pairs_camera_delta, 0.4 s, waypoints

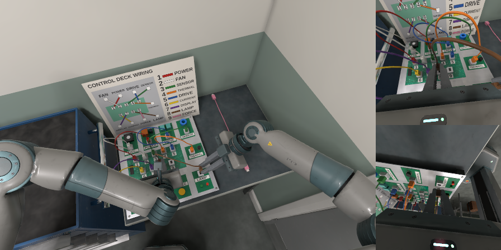R 61 164 729, -57 55 61, 29 83 -48, 15. L -107 148 746, -16 -24 96, 96 -27 10, 11. Base. Camera 805, -5 -49 -87

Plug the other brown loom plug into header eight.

R: position x=+0 y=+8 z=+10 grip=-15 | L: position x=+2 y=+7 z=+12 grip=-11 | base forward=+0 left=+0 turn_left=+0.0
